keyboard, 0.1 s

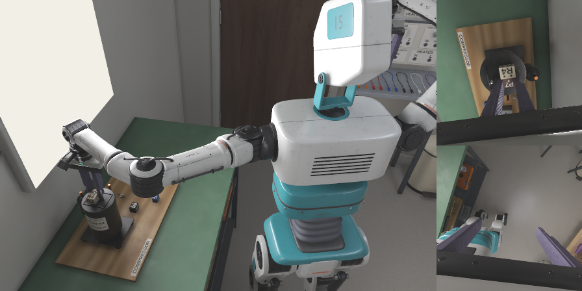R 509 554 1088, 0 100 0, 99 0 10, 128. L -421 881 815, 0 100 0, -98 0 22, 25. Base. Camera 1090, 0 64 77, 100 0 0

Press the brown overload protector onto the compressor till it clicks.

L> f1 z15
